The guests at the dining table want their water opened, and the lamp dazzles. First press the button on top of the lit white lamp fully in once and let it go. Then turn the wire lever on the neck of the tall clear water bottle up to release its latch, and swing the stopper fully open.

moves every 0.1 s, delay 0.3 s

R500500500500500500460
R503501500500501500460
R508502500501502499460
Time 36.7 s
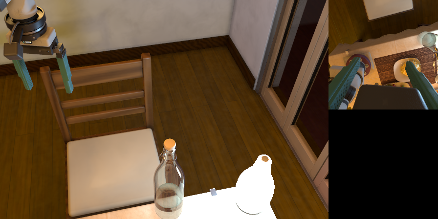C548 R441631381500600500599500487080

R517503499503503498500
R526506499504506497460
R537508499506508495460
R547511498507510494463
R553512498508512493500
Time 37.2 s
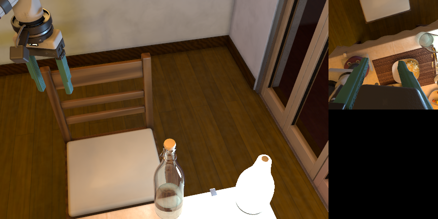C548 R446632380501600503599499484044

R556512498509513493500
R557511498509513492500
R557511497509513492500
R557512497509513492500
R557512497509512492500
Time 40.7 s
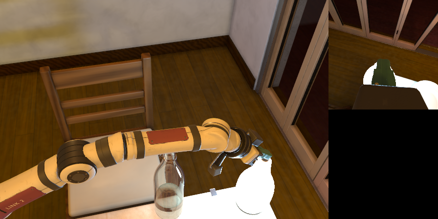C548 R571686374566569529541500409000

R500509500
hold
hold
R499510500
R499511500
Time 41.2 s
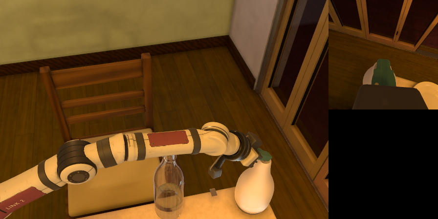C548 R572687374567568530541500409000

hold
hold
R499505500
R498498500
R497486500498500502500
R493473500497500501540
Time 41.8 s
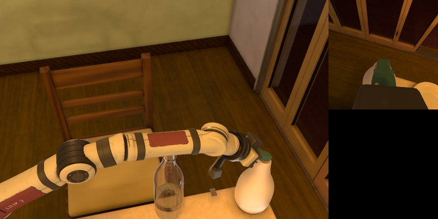C548 R572687374567568530541500409000

R485469500494499501540
R477470500492498501540
R468470500489497501540
R461468499486496501540
R457466500484495502538
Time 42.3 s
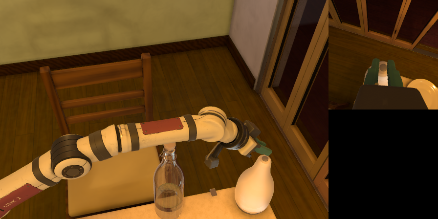C548 R568677374565571526541495409021

R456466499484495502500
R454468499483495502500
R452472499482495503500
R450477500482495503500
R450483500482495503500
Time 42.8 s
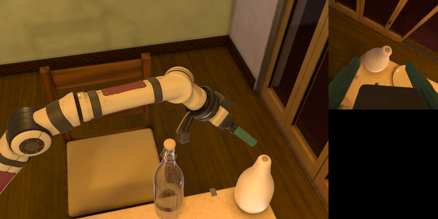C548 R548661374563577513548474416080

R449489499481495502500
R450494499481495502500
R449498499481495503500
R450502500482495503500
R455509499482495503500
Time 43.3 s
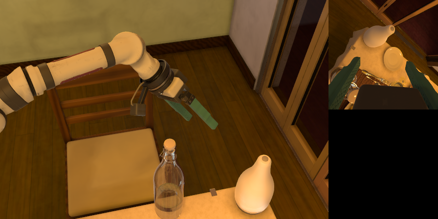C548 R523651374561579493556451433080

R462516498482496503500
R475524498484496503500
R487528498488497502500
R495524498492498502500
R499517499495499501500
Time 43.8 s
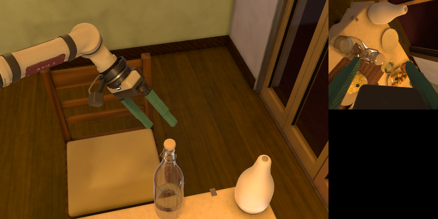C548 R501655374560576474562436456080

hold
R500503500
hold
hold
R503505498
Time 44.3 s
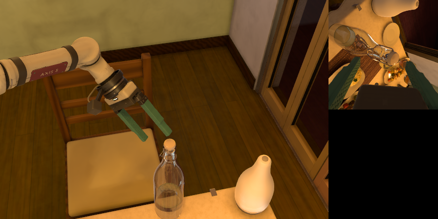C548 R499664373559574467565432464080

R507510496499500499500
R512516494498501497500
R515519492498501497500
R514517493499500498500
R511514494500500499500
R508510496
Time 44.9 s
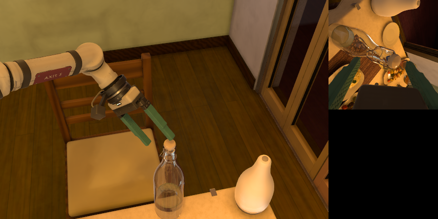C548 R502668372560572466563431465080

R507508496500500500493
hold
R501501499501500502490
R499499500503500504500
R499498500504500506490
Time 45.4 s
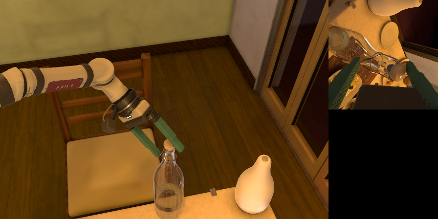C548 R507675369561571465562430465080

R500497501505500508500
R500497501505500508490
R500497500504500508490
R500498500504500508490
R501497499504500508500
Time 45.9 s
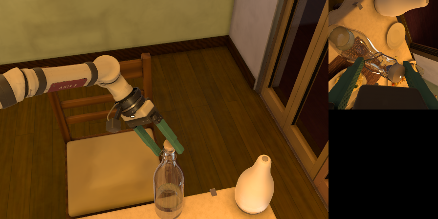C548 R507674369554578470568438461067

R501498499504500507490
R501498499503500505494
R501498499502500503500
hold
R501498500
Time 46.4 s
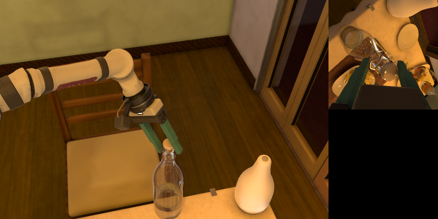C548 R507672368541588476577452457047

hold
hold
hold
hold
R500499500500500500514
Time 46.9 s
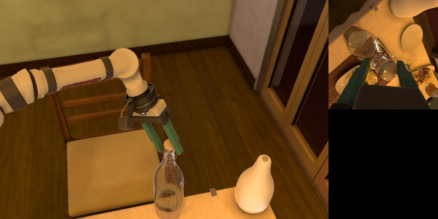C548 R507672368538590478578456456046

hold
hold
hold
R500498500
R499495500501500502500
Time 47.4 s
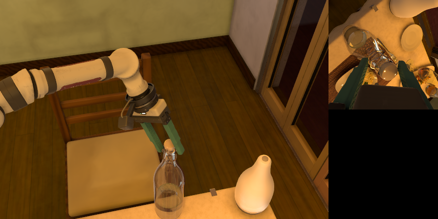C548 R508672368538590478578456456059

R499489500503500505500
R499483501504500507500
R501481500504500508500
R504485498504500508500
R507492495504500507500
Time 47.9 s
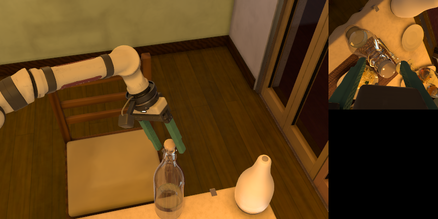C548 R507670368536591480579459455060

R510497494503500505500
R512500493503500504500
R513500493503500505500
R513501493502500504500
R513501493501500503500
